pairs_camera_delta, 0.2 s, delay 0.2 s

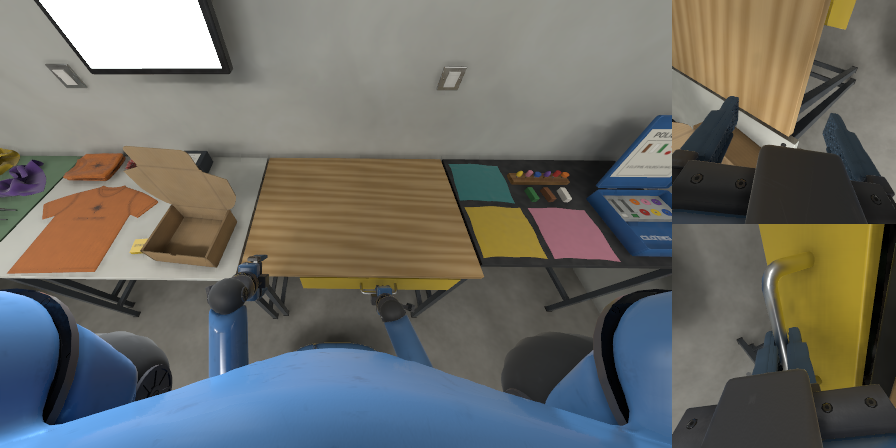R 174 277 907, 1 3 100, 0 -100 3, 12. L -233 155 706, 0 0 100, -1 100 0, 92. Base. Head 0 56. Camera 1602, 0 -56 -83

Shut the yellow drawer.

R: position x=+0 y=+1 z=+1 rotation rx=-0.1 ry=-0.1 rz=-0.2 grip=+20 | L: position x=+0 y=-1 z=+1 rotation rx=-0.1 ry=+0.0 rz=+0.0 | base forward=+0 left=+0 turn_left=+0.0
